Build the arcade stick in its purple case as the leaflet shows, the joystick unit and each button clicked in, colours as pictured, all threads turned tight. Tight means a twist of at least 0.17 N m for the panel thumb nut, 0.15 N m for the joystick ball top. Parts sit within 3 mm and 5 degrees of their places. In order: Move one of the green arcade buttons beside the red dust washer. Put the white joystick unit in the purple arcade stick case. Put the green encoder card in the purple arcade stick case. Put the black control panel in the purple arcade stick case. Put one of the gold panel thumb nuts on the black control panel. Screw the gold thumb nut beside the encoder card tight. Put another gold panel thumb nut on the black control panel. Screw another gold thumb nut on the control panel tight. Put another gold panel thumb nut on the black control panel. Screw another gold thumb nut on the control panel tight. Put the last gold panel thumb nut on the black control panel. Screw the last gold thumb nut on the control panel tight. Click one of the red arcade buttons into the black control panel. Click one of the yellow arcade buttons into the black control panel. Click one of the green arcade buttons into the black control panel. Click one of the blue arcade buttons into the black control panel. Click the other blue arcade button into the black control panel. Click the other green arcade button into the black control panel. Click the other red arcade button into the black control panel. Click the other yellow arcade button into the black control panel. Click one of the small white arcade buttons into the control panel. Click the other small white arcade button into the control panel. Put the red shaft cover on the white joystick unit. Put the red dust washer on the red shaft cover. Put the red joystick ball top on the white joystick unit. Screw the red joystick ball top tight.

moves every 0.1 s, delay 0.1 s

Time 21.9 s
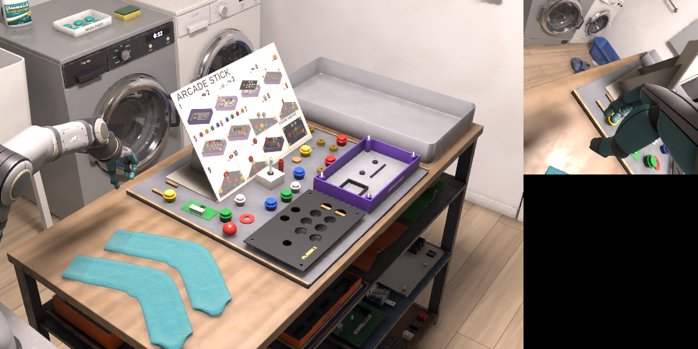C534 R421725580500600501541499591034t513516604i518563606m504563605e394656481

hold
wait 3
R502499500
hold
hold
hold
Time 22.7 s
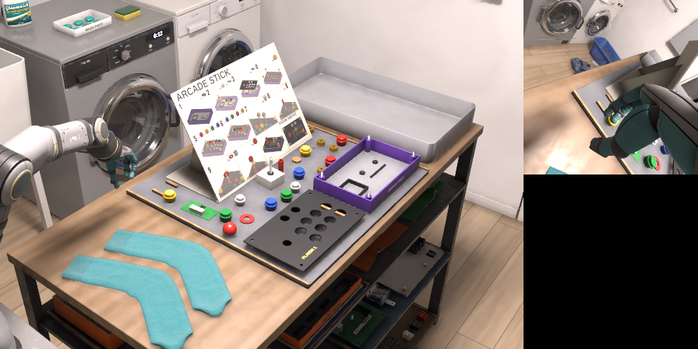C534 R421725580500600501541500591034t513516604i518563606m504563605e395656481

hold
B500494500
B499484501
B498471502
B497460503
B497450504
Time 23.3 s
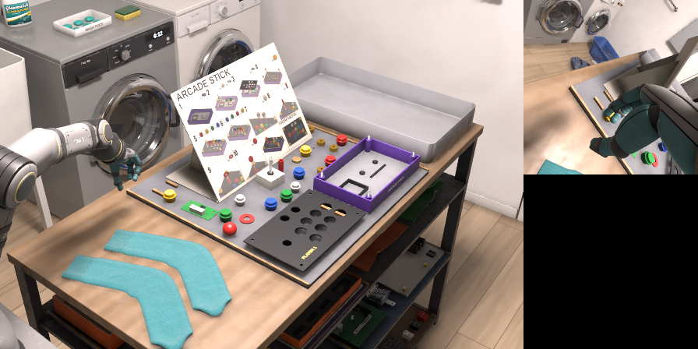C534 R427725574500600501540500591034t513516604i518563606m504563605e402656475

B496441504
B496435505
B496431505
B496429505
B495429505
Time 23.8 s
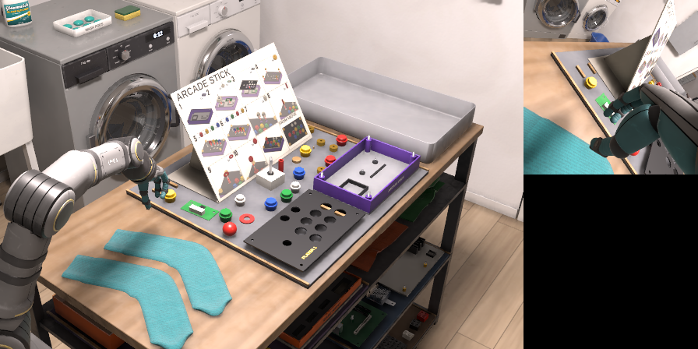C534 R447725555500600501539500592034t513516604i518563606m504563605e426656454

B495432505
B496437505
B497444504
B497453503
B497463502
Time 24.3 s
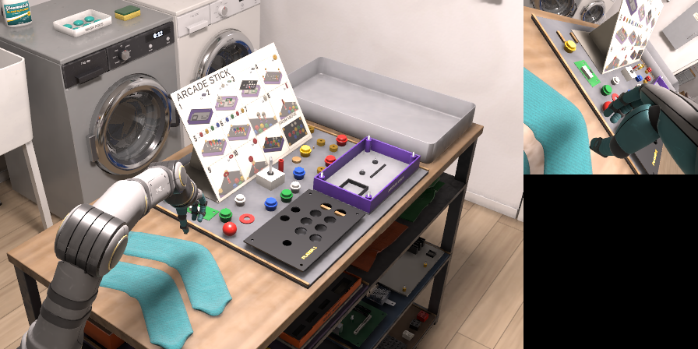C534 R471725534500600501537499593034t513516604i518563606m504563605e448656435

B498475502
B499487501
B500495503
B500495508
B499491515
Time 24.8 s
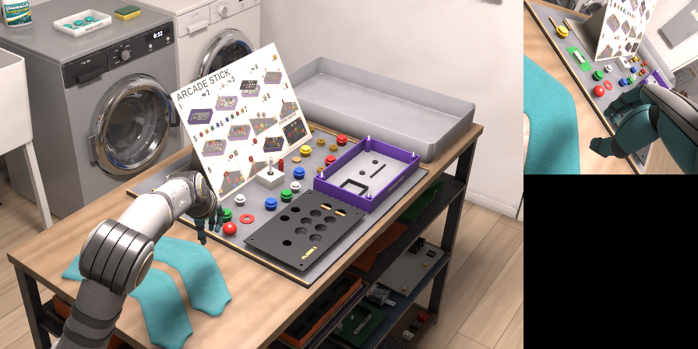C534 R475725530500600501537500593034t513516604i518563606m504563605e454656430

B499485523
B498480530
B498475538
B498470544
B498466551
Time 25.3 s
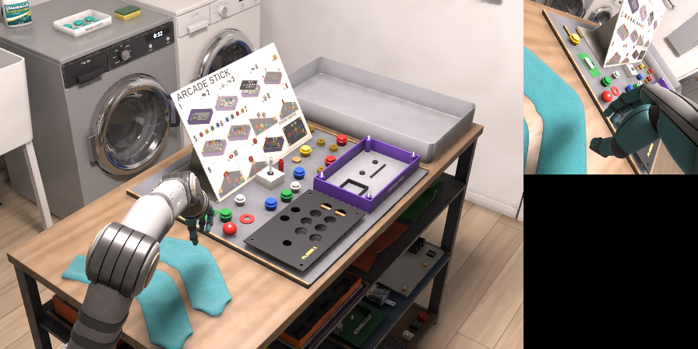C534 R469725528500600501526500597034t513516604i518563606m504563605e459656427

B498462557
B498458564
B498454569
B498451574
B499448578
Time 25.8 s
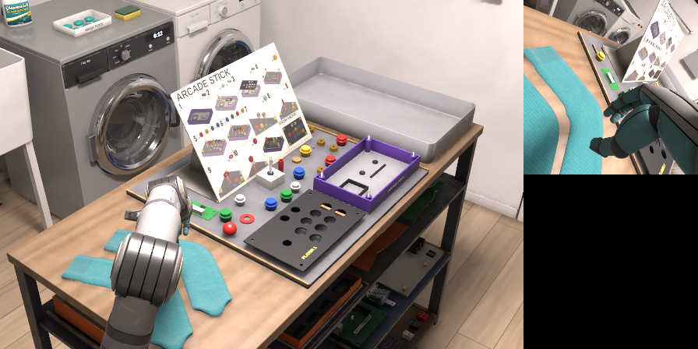C534 R458725524500600500506500600034t513516604i518563606m504563605e470656422

B499446582
B499444585
B498442587
B498440589
B499440591
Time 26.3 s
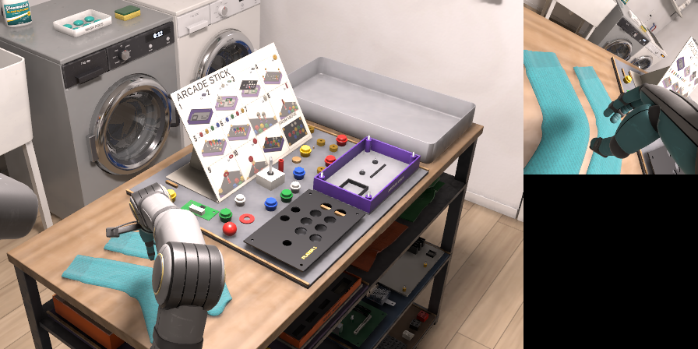C534 R445725514500600500477500597034t513516604i518563606m504563605e486656420

B499440592
B499440591
B499440590
B499441589
B499442588
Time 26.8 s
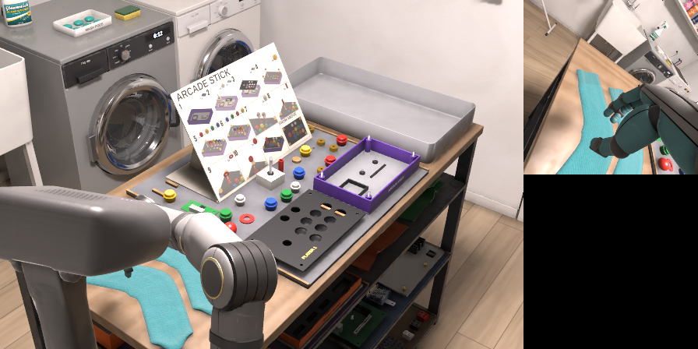C534 R433725498499600500445499584034t513516604i518563606m504563605e502656424

B498444585
B498446581
B498449577
B498451573
B498455569
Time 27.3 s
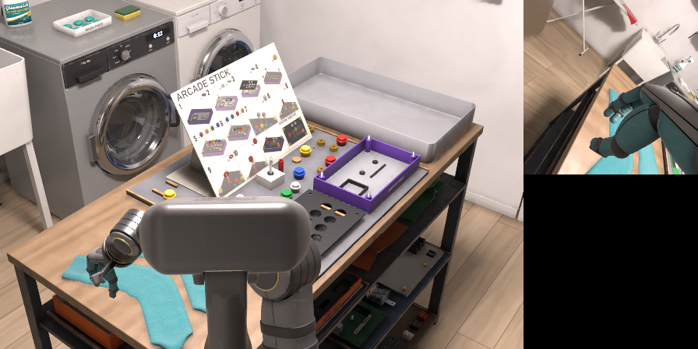C534 R429725485499600500426499567034t513516604i518563606m504563605e516656430

B498458563
B499462557
B498466550
B498471544
B498476537
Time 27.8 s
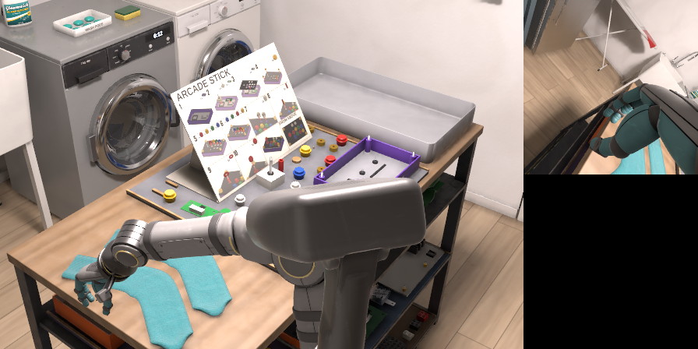C534 R428725473499600500414500550034t513516604i518563606m504563605e524656437

B499481530
B499485523
B499490515
hold
B500496502
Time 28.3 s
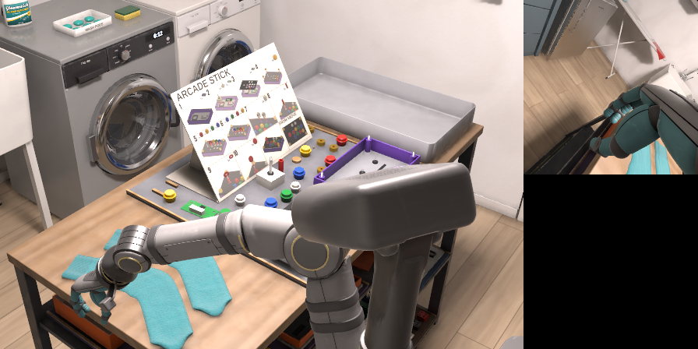C534 R428725468499600500410499543034t513516604i518563606m504563605e526656440

B501492500
B502484501
B503476500
B503468501
B504461501
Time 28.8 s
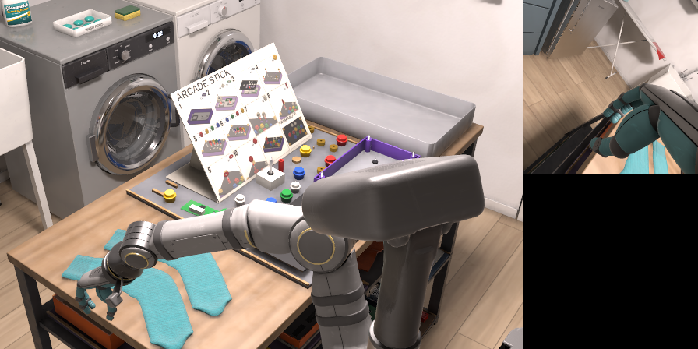C534 R433725475499600500409500542034t513516604i518563606m504563605e531656448

B504455502
B505449502
B505443502
B506437502
B507433502
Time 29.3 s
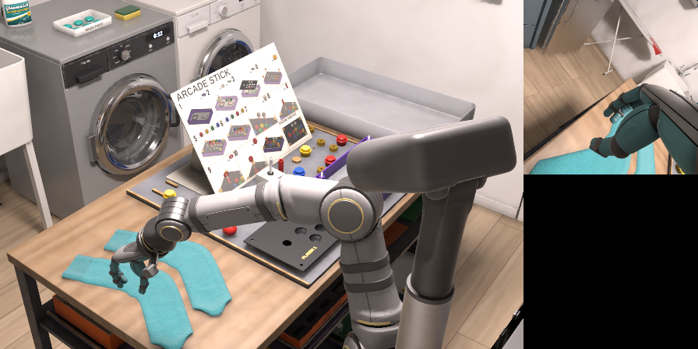C534 R445725494499600500409500542034t513516604i518563606m504563605e545656469

B507430502
B507427503
B508424503
B508423503
B508422502
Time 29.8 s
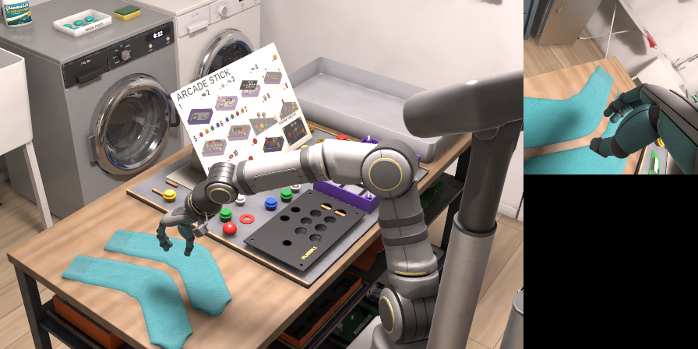C534 R467725527499600500409500541034t513516604i518563606m504563605e565656500

B507422503
B508423503
B508425503
B508427502
B507430502
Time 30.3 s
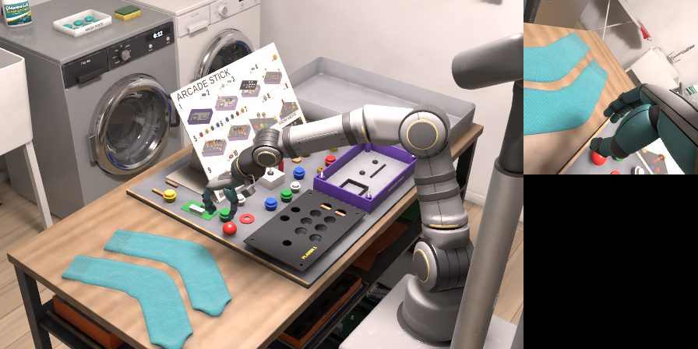C534 R487725558499600500408500540034t513516604i518563606m504563605e586656532

B506434502
B506439502
B505444502
B505450502
B504456502
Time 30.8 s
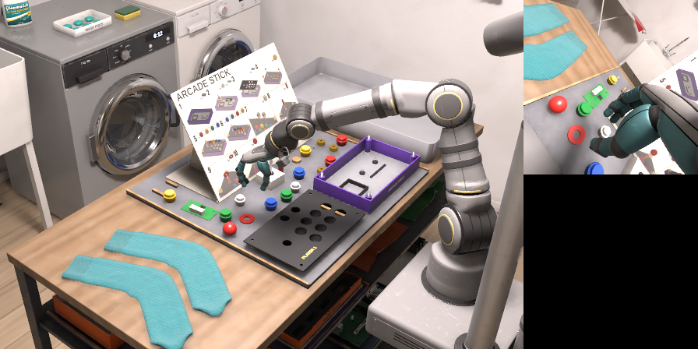C534 R502725581499600500408500540034t513516604i518563606m504563605e602656558

B504463501
B503470501
B502478501
B501485501
hold
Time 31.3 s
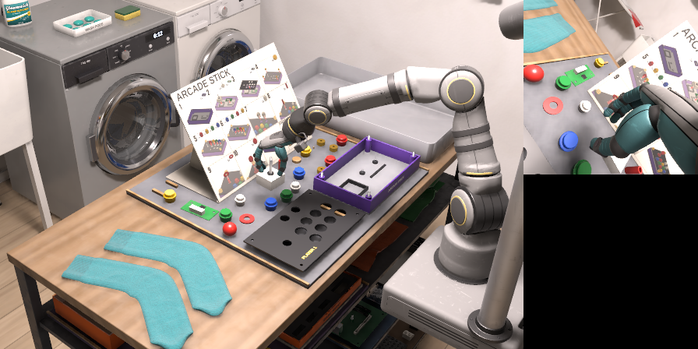C534 R510725594499600500408500539034t513516604i518563606m504563605e609656569

hold
hold
hold
hold
R500498510500503500500t500499500i500501499m500501500
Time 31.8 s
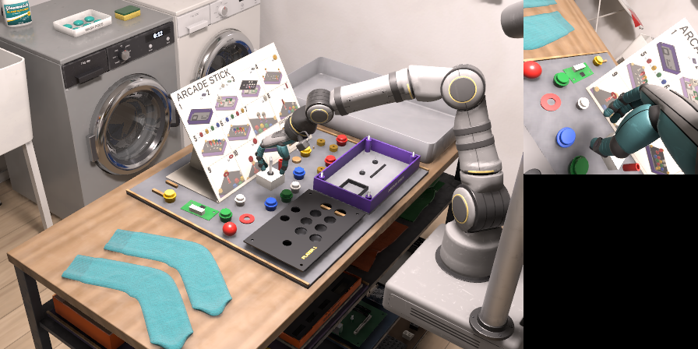C534 R511725594499600500408500539034t513516604i518563606m504563605e610656570

R499497521500507500500t500493500i500507499m500507500
R498500537500512500500t500487500i500513500m500512500
R498505547500516500500t500484500i500516500m500515500
R498515550500518500500
R498523547500518500500
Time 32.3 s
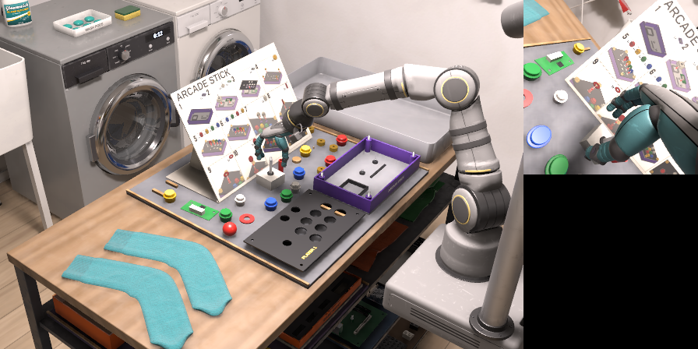C534 R510726609500600499416500555063t513502605i518578605m504577605e606659574

R498526536501515500500
R498524524501512500500
R499515512501507500500
hold
R501501502
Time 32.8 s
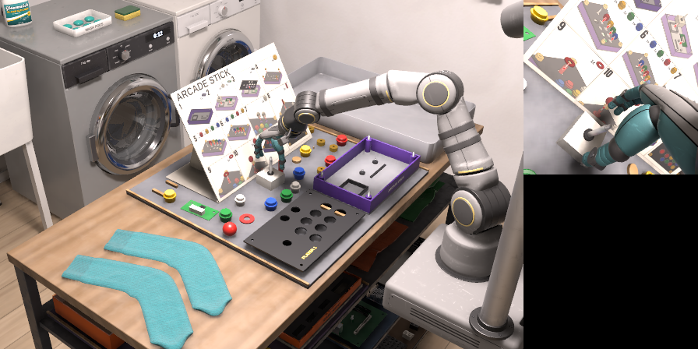C534 R509735619500600500427500568068t513499604i518580605m504579605e600663577

hold
hold
R500505500
R500510499
R500517499
R500520499
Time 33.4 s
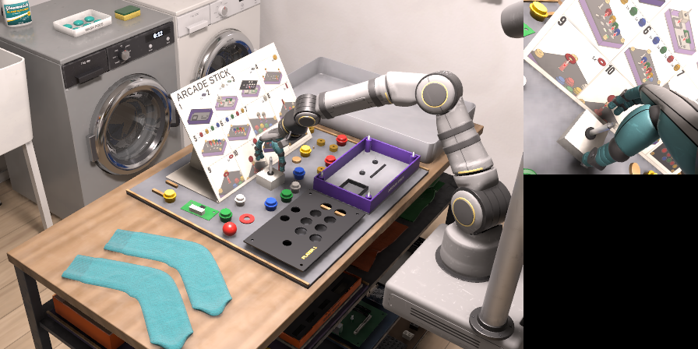C534 R509739619500600500427500568068t513499604i518580605m504579605e599664577

R500519500
R500516500
R501513500
R501512500
R501508501
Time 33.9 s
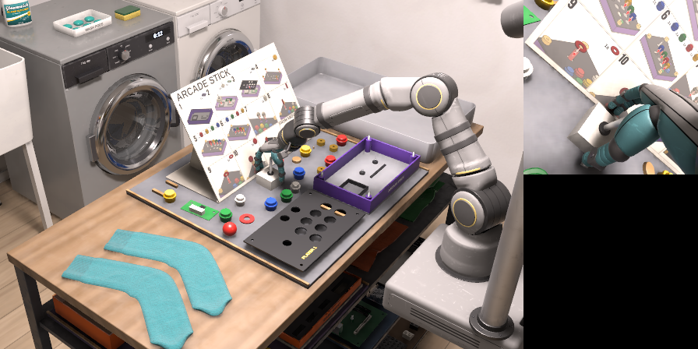C534 R509745619500600500427500568068t513499604i518580605m504579605e597665578

hold
hold
Rt500503500i500496500m500497500
Rt500505500i500494500m500495500
Rt500505500i500494500m500495500
Rt500505500i500494500m500495500
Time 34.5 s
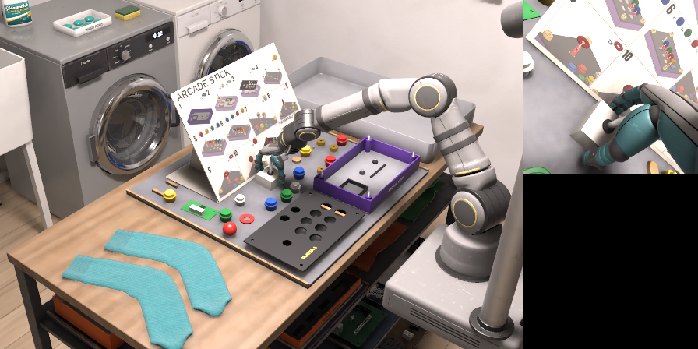C534 R509746619500600500427500568060t513503604i518575605m504575605e597665578

Rt500505500i500494500m500495500
Rt500505500i500494500m500495500
R500500500t500505500i500499500m500495500
Rt499500500m500495500
Rt500515499i499490499
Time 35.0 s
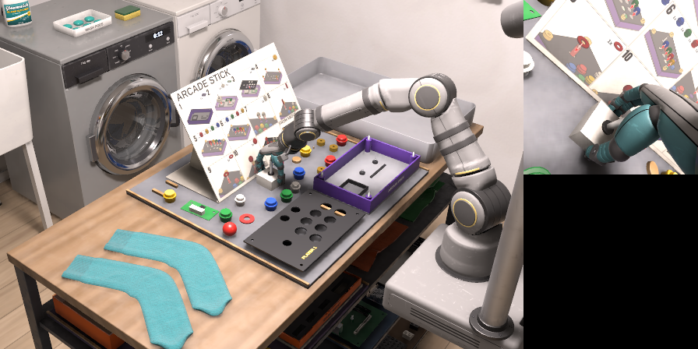C534 R509746619500600500427500568052t513506604i518571605m504570605e597666578

Rt502530495i499480497m500491498
Rt504542488i499473494m500487497
hold
Rt504542487i499472493m500485496
hold
Rt503541487
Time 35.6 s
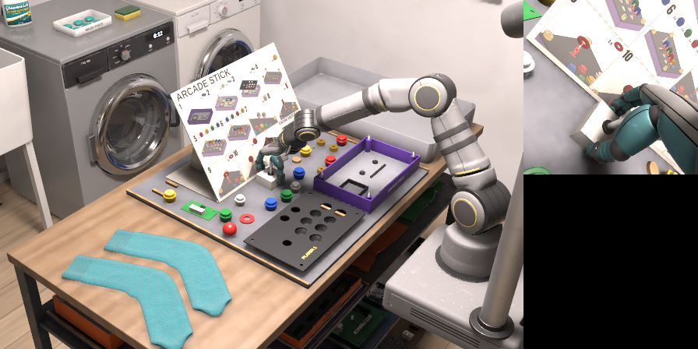C534 R509746619500600500427500568048t513509605i517569605m503569605e597666578

hold
R500497500
R501483500
R504467500
R515455498500499500500e525484492
R529453496500498500500
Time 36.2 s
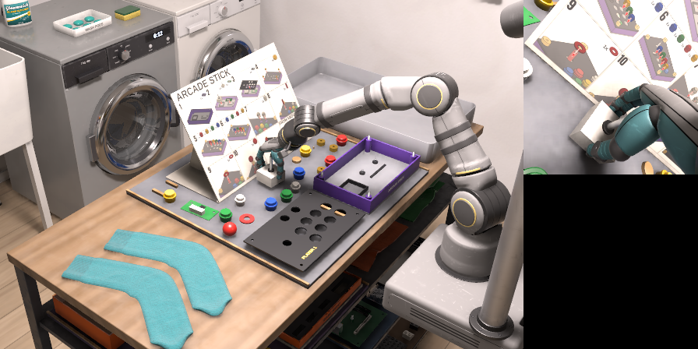C534 R510740619500600500427500568048t513509605i517569605m503569605e600663577

R545462492499497500500
R555473490499497500500
R560485488499497500500
R561492488500497499500
R558498489500497498500
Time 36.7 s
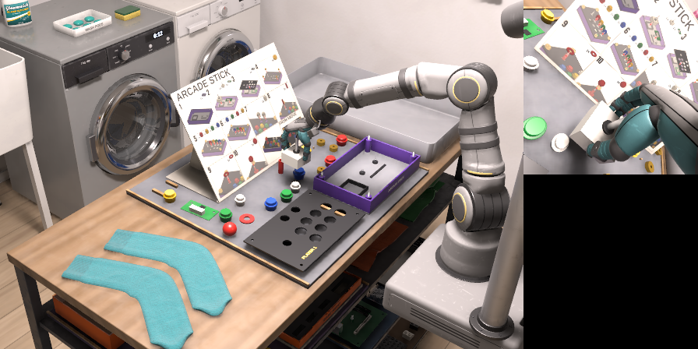C534 R533726614499600500423499564048t513509605i517569605m503569605e617652560

R555502490500497498500
R554504491
R557507490499497500500
R552514491499497501500
R538527493
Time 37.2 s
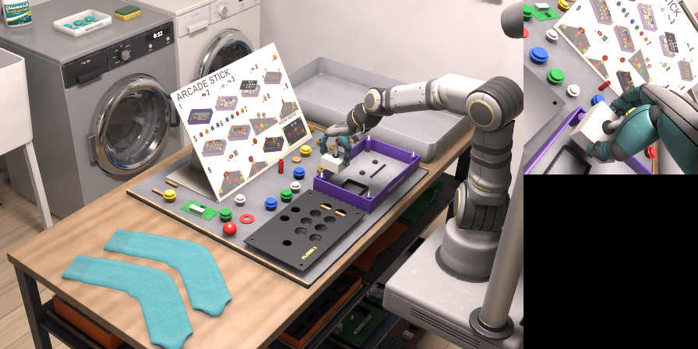C534 R555728610501600500421500561048t513509605i517569605m503569605e618651535

R521534497
R509532499
R503522501
R501511500
Rt502541486
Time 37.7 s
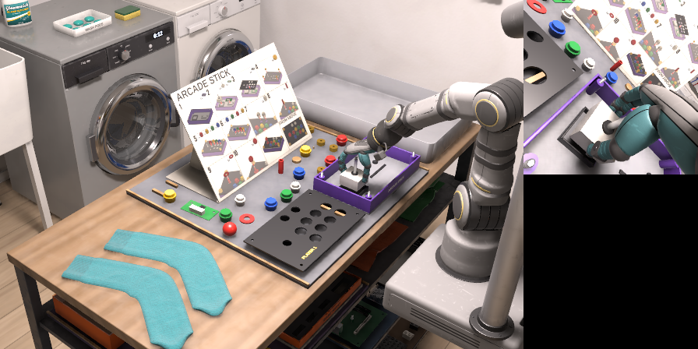C534 R563740609500600499420500560048t513509605i517569605m503569605e620650540

hold
hold
R498502501499499500500
R497506501498499500500
R497511501
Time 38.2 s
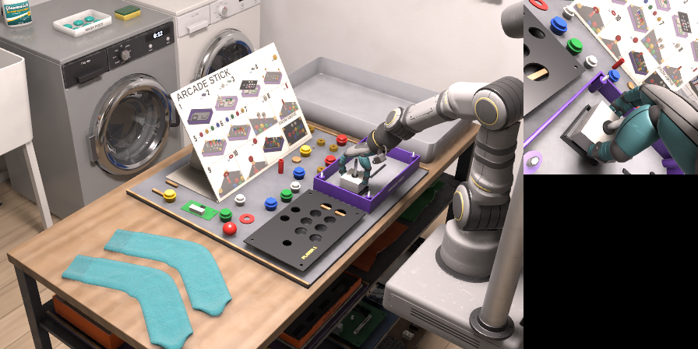C534 R563741609500600499420501560048t512509604i517569605m503569605e620650541

R499515501
R500517501
R501518501
R501515500
R500513500t504542487
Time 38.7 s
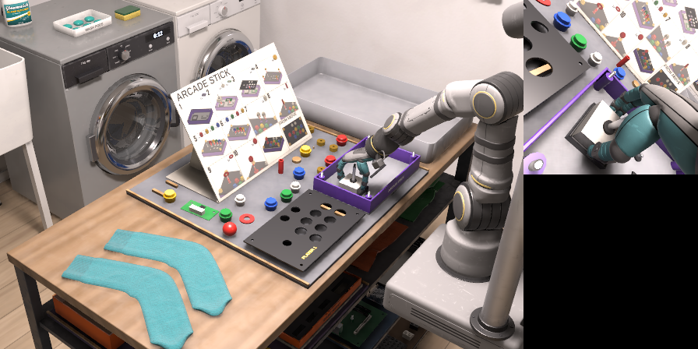C534 R562745609499600499420500560047t512508604i517568605m503568604e620650546

R500503500
R500495500
R500494500
hold
hold
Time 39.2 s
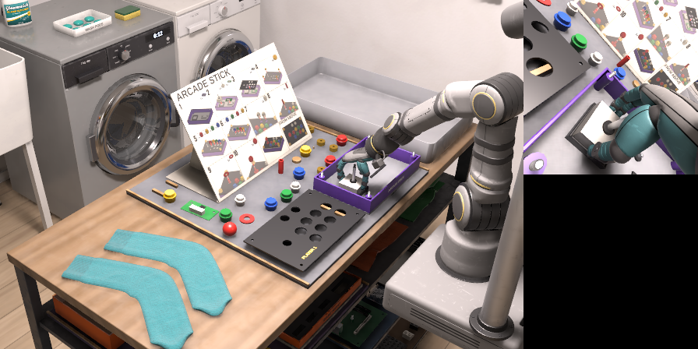C534 R562745609500600498420501559048t512508604i517568605m503569605e620650544

hold
Rt502522497i500486498m500493499
Rt500501500i500500501m500499500
Rt500499500i500501500m500501500
Rt500499500i500502500m500502500
Rt500499500m500502500
Rt500498500i500502500m500503500
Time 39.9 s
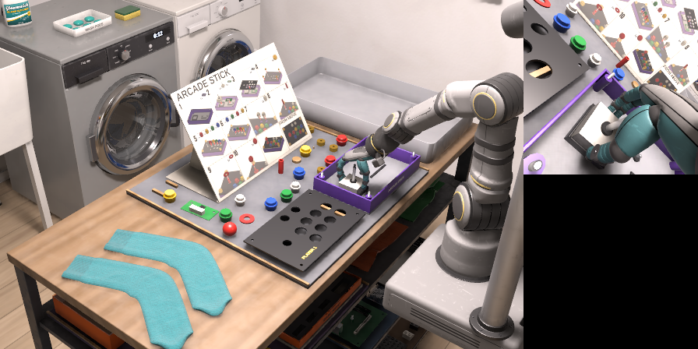C534 R562744609500600498420501560053t512505604i517571605m503571605e620650544

Rt501492499i500508500m500508500
Rt501491500i501511500m500511500
Rt501494500i501508500m500508500
Rt500499500i501502500m500502500
hold
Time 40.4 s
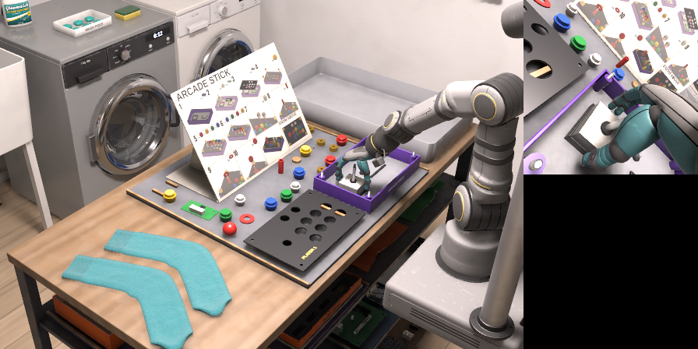C534 R563744608500600498420501559069t513499604i518580605m503580605e620650544

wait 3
R500492501
R500481501
R500468501
R500460501
R500455501
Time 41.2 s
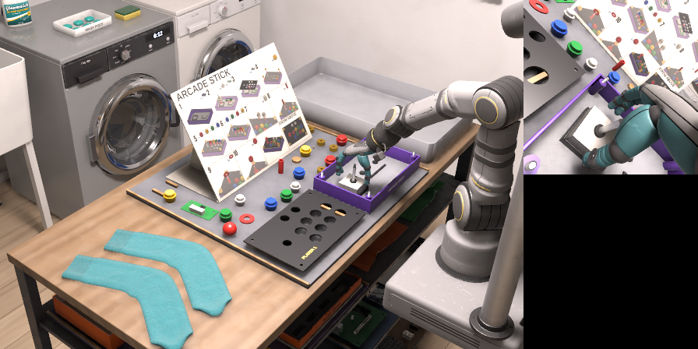C534 R563736609500600498420501559069t513499604i518580605m503580605e620651537

R500456501
R500462500
R500471500
R500483501
hold
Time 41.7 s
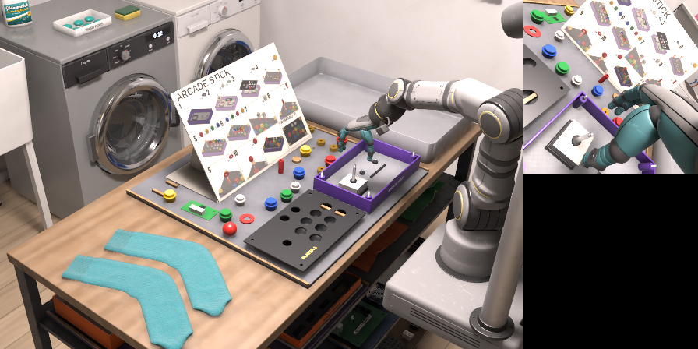C534 R563720608500600498420501559069t513499604i518580605m503580605e620652529

hold
hold
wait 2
B504499501
B513497502
B521495504
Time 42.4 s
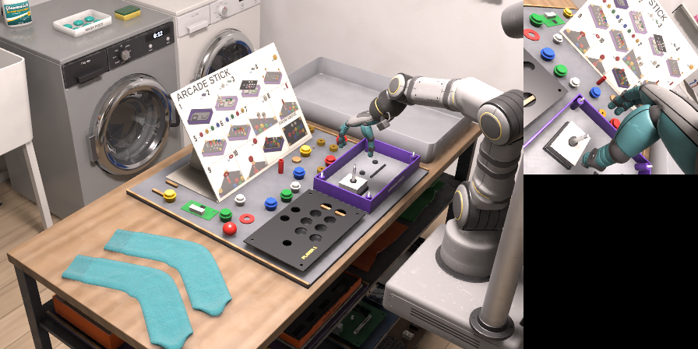C534 R562718609500600498420501559069t513499604i518580605m503580605e619652531

B520496503
B511498502
hold
hold
hold
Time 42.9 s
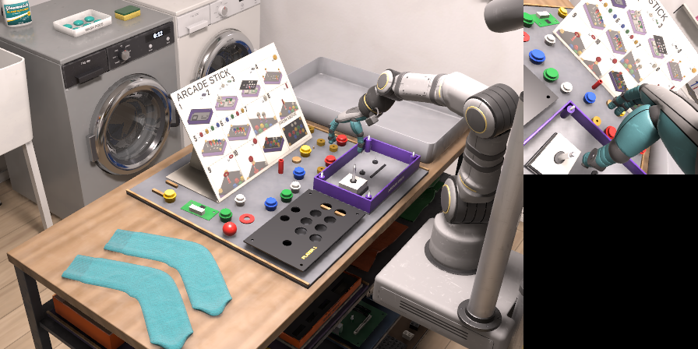C534 R557719613500600498419501559069t513499604i518580605m503580605e615652535

R499500501
hold
hold
hold
R490493498t500506500i500497500m500496500
R479486495t500507500i500496500m500495500
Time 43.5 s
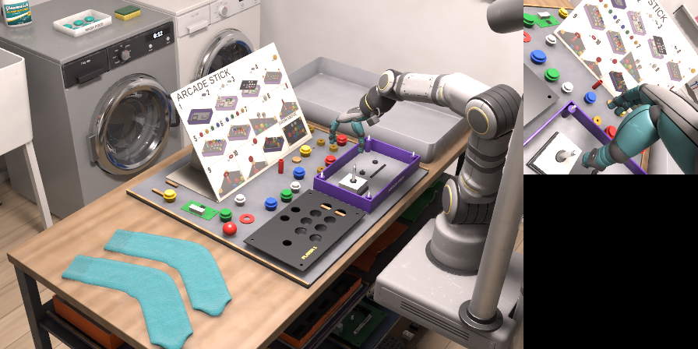C534 R556717613500600498419501559065t513501604i518578605m503578605e615652535

R462478490500499500500t500507500i500496500m500495500
R449475486i500496500m500495500
R440477483500499500500i500495500
R437482482501499500500t500507500i500497500
R443488484t500501500
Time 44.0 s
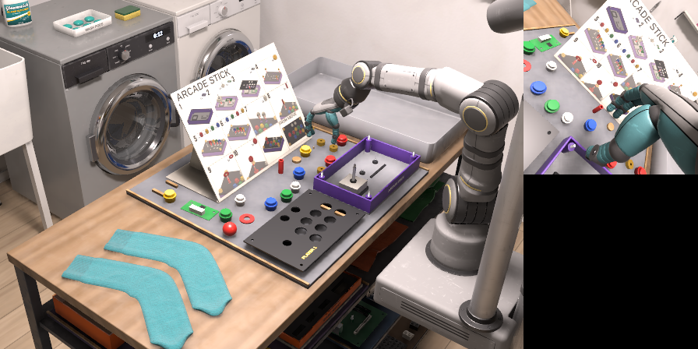C534 R535709607501600498418502558053t513507604i518572605m503573605e612651540

R450493486500499501500i500499500
R456496487
R454498486500498501500
R448500486
R440506485
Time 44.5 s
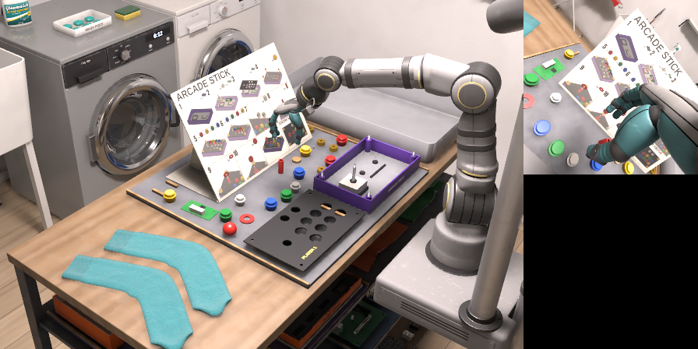C534 R514706600501600498417502556052t513507604i518572605m503572605e611652566

R436514484
R435519482501499501500
R437524482
R440530483
R443537484501499500500
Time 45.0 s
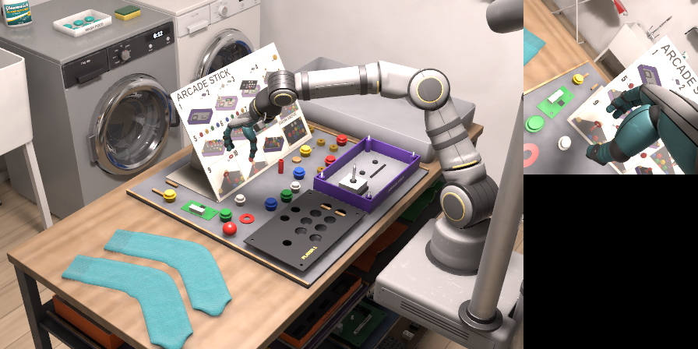C534 R483716591500600498417501555052t513507604i518572605m503572605e588665579

R448543485
R452548487502498500500
R460546489
R469540492
R481527496
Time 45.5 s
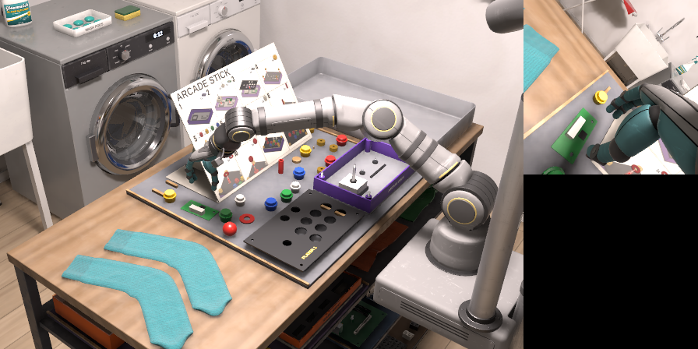C534 R465735586501600500416501554052t513507604i518572605m503572605e567684575

R491514499
hold
hold
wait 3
R501498501
hold
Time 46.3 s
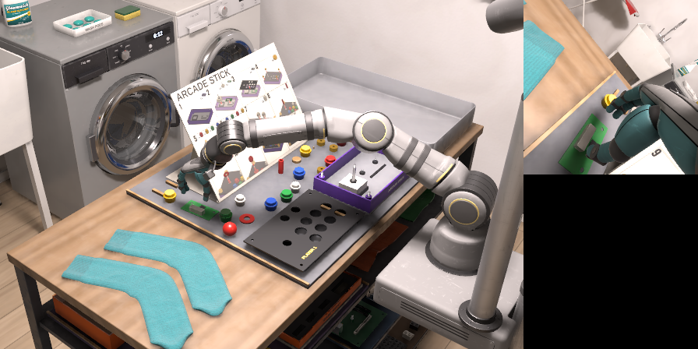C534 R463738585500600500416500554052t513507604i518572605m503572605e565687574

hold
R501499501
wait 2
R501504501
R501509501e501503505
R501516501
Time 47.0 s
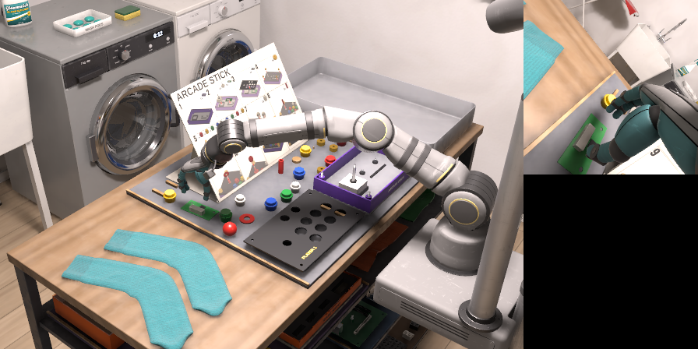C534 R463739585500600500416500554052t513507604i518572605m503572605e565687574

R501520501
R501520501
R501517500
R501513500
R501511500
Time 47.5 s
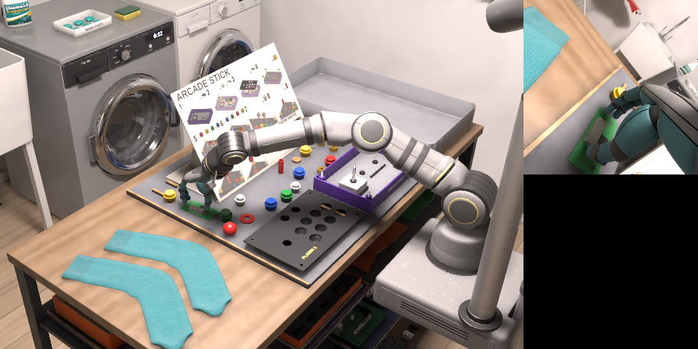C534 R463747585500600500416500554052t513507604i518572605m503572605e564689576

R501507501
hold
hold
Rt500504500i500498500m500497500
Rt500506500i500495500m500495500
hold
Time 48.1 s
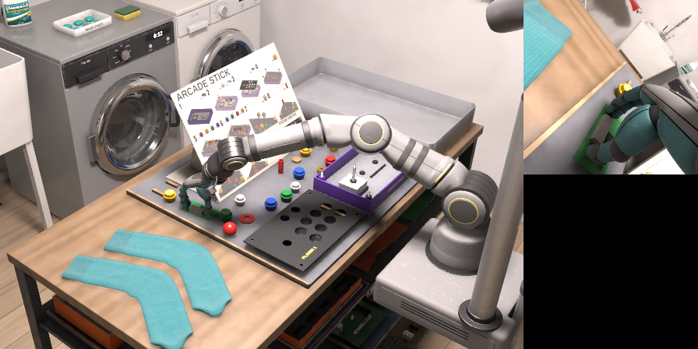C534 R463749586501600500416500554048t513510604i518570605m503570605e564689576

Rt500505500i500495500m500495500
Rt500504500i500495500m500495500
Rt500504500i500495500m500495500
Ri500495500m500495500
Rt500499500i500500499m500498500
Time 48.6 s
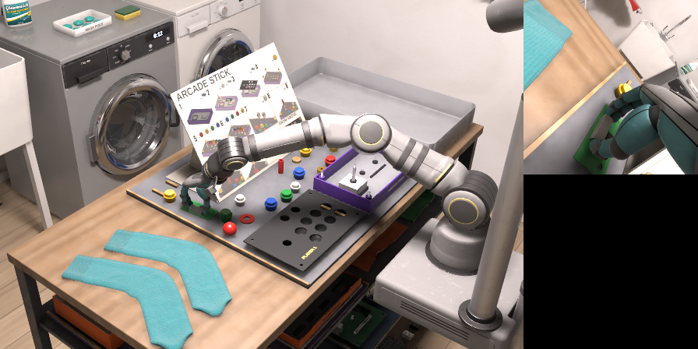C534 R463749586500600500416500554037t513514604i518564606m503564605e564689576

Rt501508499i500495499
Rt501517497i500490498m500496499
Rt502523495i500486497m501494498
hold
Rt502521495i499484497m501492498
Rt502521495m500494499
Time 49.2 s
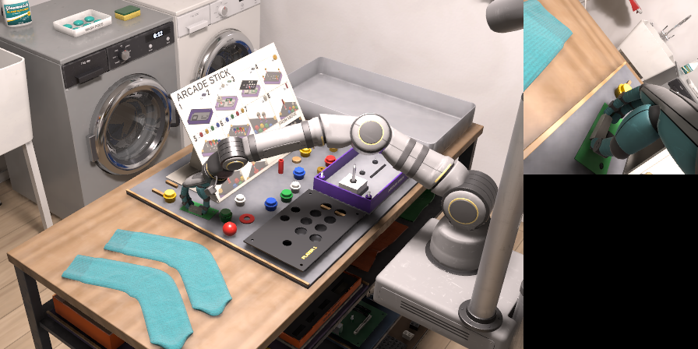C534 R463749586500600500416500554033t512517604i519563605m503561604e564689576

Ri498483496m500496499
Rt503521495m500498500
hold
hold
R500500500
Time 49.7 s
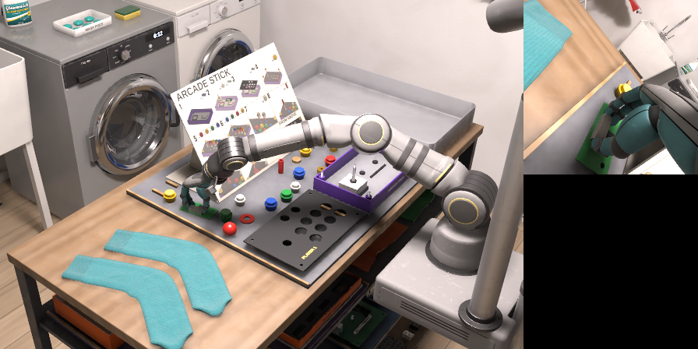C534 R463749585500600500416500554031t512517604i518564605m503559605e564689576

R500501500
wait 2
R502484500500497500500
R504466500500494500500
R510448501500490500500
R518442502500486500500t504521494
R530444504500483500500e535467519
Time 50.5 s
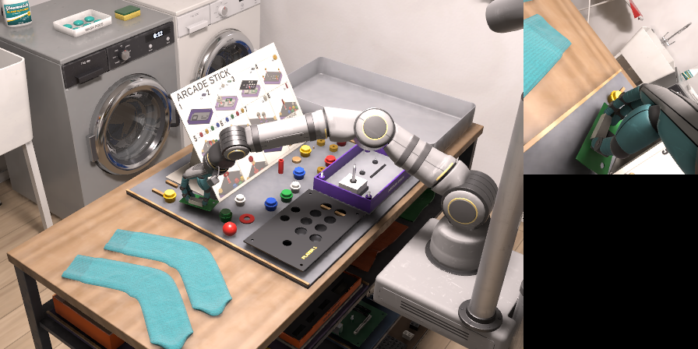C534 R466735585500600500411500545031t512517604i518564605m503559605e569682577

R541450505499482500500e545465523
R551460507499482500500e553466523
R557469509500482499500e558468520
R561477512500482499500
R563482514500482499500
